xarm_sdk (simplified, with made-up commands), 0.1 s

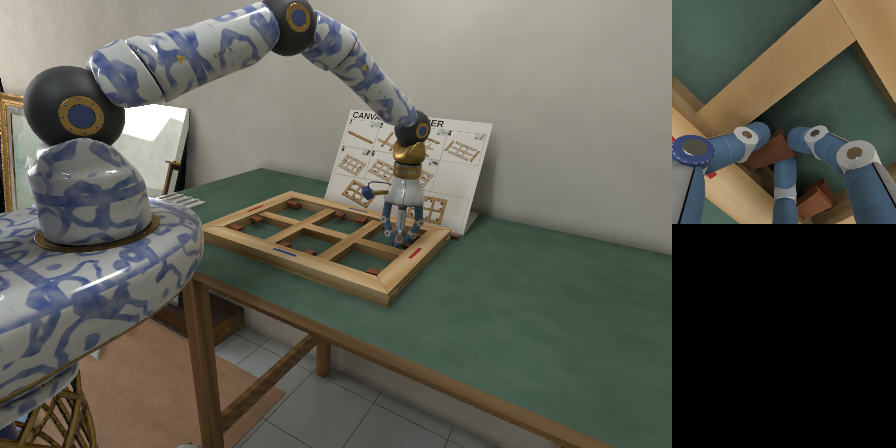R 572 -266 27, -4 0 -100, 93 36 -3, 17, tips 0 -21 148, 10 6 147, -14 10 147. Base. Camera -218 -581 404, 79 49 -38, 54 -84 3
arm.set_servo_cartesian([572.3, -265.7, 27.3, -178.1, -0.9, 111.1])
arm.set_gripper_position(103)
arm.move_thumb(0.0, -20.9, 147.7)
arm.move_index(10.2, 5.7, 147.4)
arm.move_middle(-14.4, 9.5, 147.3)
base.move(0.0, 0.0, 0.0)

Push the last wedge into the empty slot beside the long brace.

arm.set_gripper_position(121)
arm.move_thumb(0.0, -22.9, 147.7)
arm.move_index(11.2, 6.7, 147.4)
arm.move_middle(-15.4, 10.5, 147.3)
